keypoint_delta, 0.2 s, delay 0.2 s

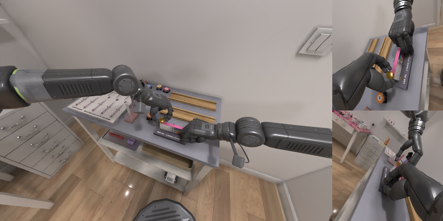R 87 415 243, -40 91 15, -85 -42 32, 0, tips 15 41 121, 24 48 124, 6 49 125, -10 43 56, -22 42 51. L -14 361 309, 0 100 0, -93 0 -35, 27, tips 16 -26 125, 24 -68 126, 6 -68 125, -10 -40 66, -21 -40 59. Base. Head -8 38. Camera 448, 1 71 71, 100 -2 0

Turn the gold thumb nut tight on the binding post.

R500501500501501500501501500t500500500i499499500m500498499r499499500l500500500 L500499500517501473487501526t500500500i500500500r500499499l500500500 E500500
